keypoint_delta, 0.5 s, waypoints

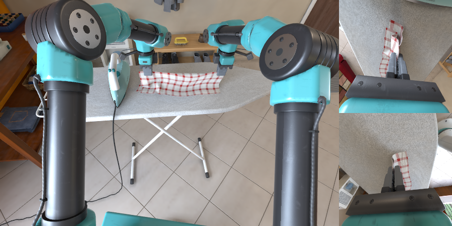R 240 519 680, 0 100 -1, 4 -1 -100, 3. L -99 518 679, 0 100 -1, 3 1 100, 2. Camera 1497, 0 77 64, 100 0 0

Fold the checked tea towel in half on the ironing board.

R499559566500500497499500506 L500559565501500496501500505
